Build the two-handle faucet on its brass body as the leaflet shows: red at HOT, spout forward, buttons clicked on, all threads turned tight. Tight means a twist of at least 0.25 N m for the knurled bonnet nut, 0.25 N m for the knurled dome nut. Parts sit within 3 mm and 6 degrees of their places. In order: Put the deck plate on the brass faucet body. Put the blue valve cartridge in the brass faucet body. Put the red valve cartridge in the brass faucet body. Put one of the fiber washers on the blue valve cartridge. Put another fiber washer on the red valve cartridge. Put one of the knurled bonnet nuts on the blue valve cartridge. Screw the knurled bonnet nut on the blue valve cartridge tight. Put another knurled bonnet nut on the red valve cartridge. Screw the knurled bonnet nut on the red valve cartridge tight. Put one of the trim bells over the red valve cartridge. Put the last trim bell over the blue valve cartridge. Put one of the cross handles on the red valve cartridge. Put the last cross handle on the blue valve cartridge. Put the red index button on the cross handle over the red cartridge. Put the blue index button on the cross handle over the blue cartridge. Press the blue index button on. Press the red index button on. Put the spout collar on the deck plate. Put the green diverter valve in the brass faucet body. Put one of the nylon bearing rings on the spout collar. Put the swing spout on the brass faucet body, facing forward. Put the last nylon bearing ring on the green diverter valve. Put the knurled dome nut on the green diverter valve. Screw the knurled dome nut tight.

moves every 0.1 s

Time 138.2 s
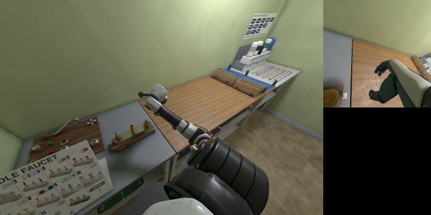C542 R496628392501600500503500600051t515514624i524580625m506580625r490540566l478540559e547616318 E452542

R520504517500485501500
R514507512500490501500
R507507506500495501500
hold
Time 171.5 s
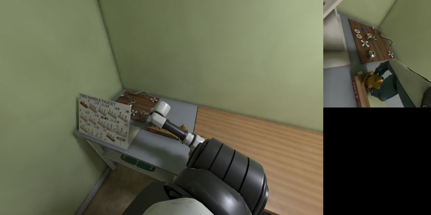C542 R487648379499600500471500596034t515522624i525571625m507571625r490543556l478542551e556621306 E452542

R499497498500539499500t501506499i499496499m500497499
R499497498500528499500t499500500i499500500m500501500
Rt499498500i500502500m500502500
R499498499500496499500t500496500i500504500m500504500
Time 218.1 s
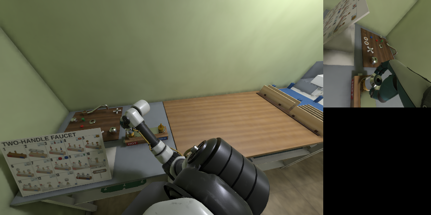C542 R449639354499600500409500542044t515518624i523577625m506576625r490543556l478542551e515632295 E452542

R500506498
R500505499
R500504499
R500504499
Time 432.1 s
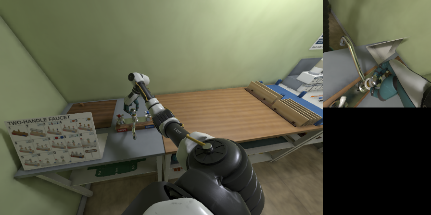C542 R450631385500600500417500444032t515522624i524569626m507569625r490540563l479540557e503598332 E452542

hold
Rr500500501
Rt500504500
Rr500501499
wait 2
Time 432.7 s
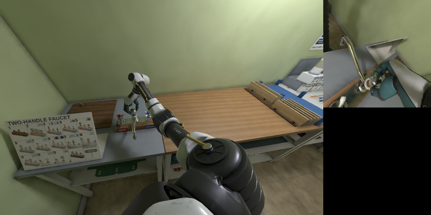C542 R450631385500600500417500444032t515522625i524569626m507569625r490541563l479540557e503598332 E452542

R501498498t500503499
Rm500499500r500500501
Rt500502499l500500501
hold
Rt500503500
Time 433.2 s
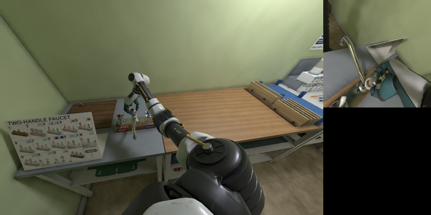C542 R450631385500600500417500444032t515522624i524569626m507569626r490541564l479540557e503598332 E452542

Rt500505499i500498499m500497499
R500498499t500506499r500500499l500500499
R500499499t500505499r500500498l500500498
R500502499
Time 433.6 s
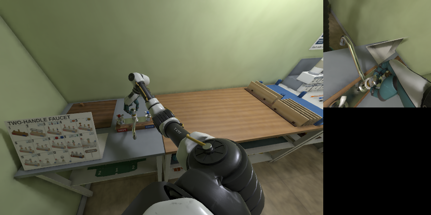C542 R450631385500600500417500444032t515522624i524569625m507569625r490541563l478540557e503598332 E452542

R500506498t500506499i499497499m499496499r500500498l501500498
R500507498t500507499r500501498
R500506498r500501498l500501498
R500504498t500508499r500501498
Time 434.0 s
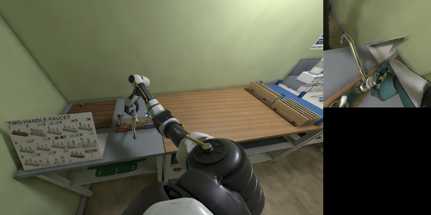C542 R450635385500600500417500444031t515523624i524569625m506568625r490542560l479540555e503599332 E452542

R500504498i500497500r499501498l500501498
R500503498t501507499
Ri500498500
R500498499500500500500t500505499
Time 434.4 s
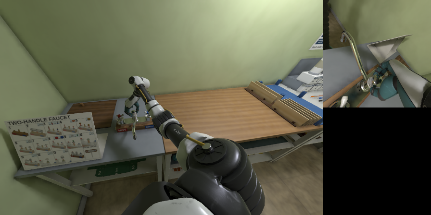C542 R450637385500600500417500444031t515523624i524569625m506569625r490542559l478541553e503599332 E452542

Rt499504499m501497499r500499501l500499501
Rt499503500i499498500m501498500r500499502l501499502
Rt499502500r500499503l501499503
Ri499499500
Rr500499502l500499502
R501500499m500498499r500499502
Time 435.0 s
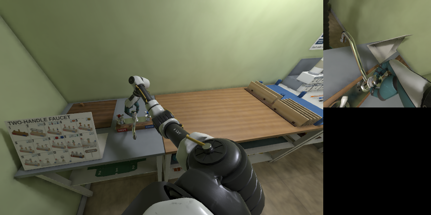C542 R450637385500600500417500444032t515522625i524570626m507569626r490541562l479540556e503599332 E452542

Rt499502499l500500502
Rr500500502
hold
Rt500503500
Rt500506499i500496499m499496499r500500499l501500499
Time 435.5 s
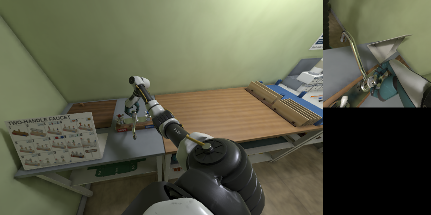C542 R450637385500600500417500444032t515522624i524570626m507569625r490540564l478540558e503599332 E452542

R500499499500504499500t500511498i500494498m499494498r500500497l501500498
R500499499500511499500t501517496i499491498m499491497
R500499499501523500500r500500497l500500498
R500499499501534500500r500500497l500500498
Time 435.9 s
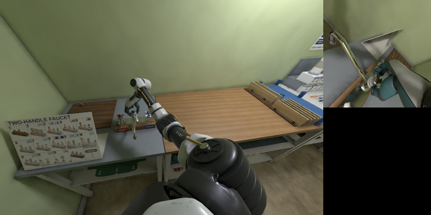C542 R451637385501600500406501466029t515524624i524569625m506568625r490540561l479540555e507604330 E452542

R500499499500542500500l500501498
R500499499500548500500t500515497r500501497l501501498
R500499499501552500500
R500499499501552501500t500513497i499493498m500493498r500501498l500501498
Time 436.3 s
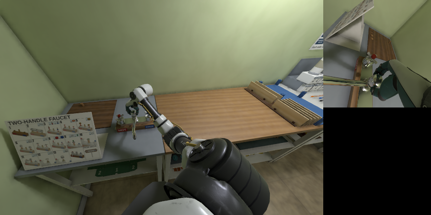C542 R450637385501600499407501536029t515524624i524569625m506568625r490541558l479541553e516616321 E452542

R500499499501551501500r500501498
R500498499500552500500t500511498i499494499l500501498
R500498499500553499500i499495499m500494499r500501499
R499498500501551499500t501510498r500501499
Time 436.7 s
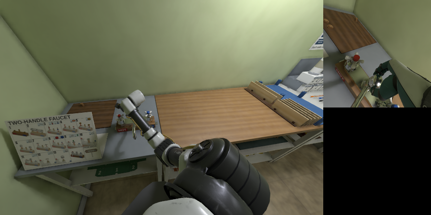C542 R451637385500600499460501591030t514523624i524568625m506568625r490542556l478542551e506623308 E452542

R500499499501551499500
R500499499501551499500t501510498i499497499m500496498
R500499499500551499500t501509498
R500498499500551500500m500497499
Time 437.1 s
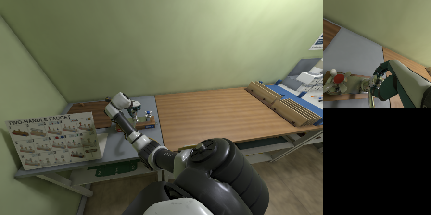C542 R451637386500600499535501594030t514523624i524568625m506568625r490543556l478542551e489619303 E452542

R500498499501549500500t502510498m500496499
R500498499501544499500t502512498i499495499m500495499
R500498499500536499500t501506499i500498499m500497499
R500498499500525500500t500499500i500501500m500500499
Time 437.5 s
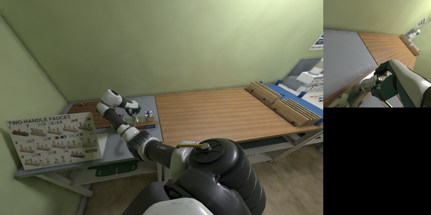C542 R451637385501600500582500557031t513523624i524568625m506569625r490543556l478542551e478608308 E452542

R501498499500510500500t501497500i500503500m500502500
R501498499500493500500t501495500i500505500m500504500
R500498498500478501500t501494500i500506500m500507500r500499502l500499502
R500498498500465501500t501496500i500505500r500499504l500499503
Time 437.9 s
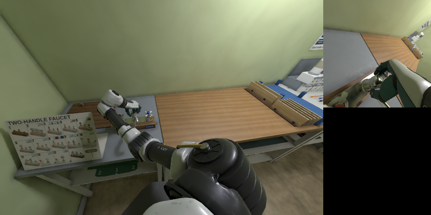C542 R451637385500600499571501571042t514517624i524574625m506574625r490542557l478541552e480609307 E452542

R500498498500457500500t501499500r500497505l501498506
R500498499500451500500r500499506l500499504
R500498499500448500500l500500503
R501498499501447500500r500501503l500500502
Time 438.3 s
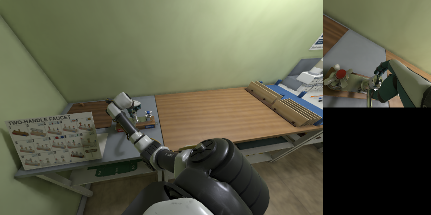C542 R451637386500600499504501600044t515517624i524576625m506576625r490540563l478540557e491620303 E452542

R501499499501448500500r500500502
R500498499500447500500r500500502
R499498498499447501500l500500501
R500498498499448501500
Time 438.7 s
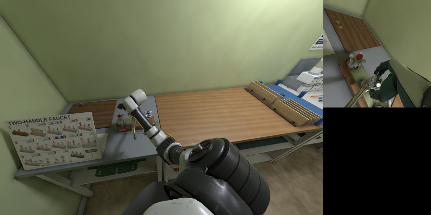C542 R450637385501600500432501573044t515517624i524576625m506576625r490540565l478540558e508623310 E452542

R501499498500447500500
R500498499500447500500l500499501
R500498499499447500500
R500497499499447501500t500501500m500499500
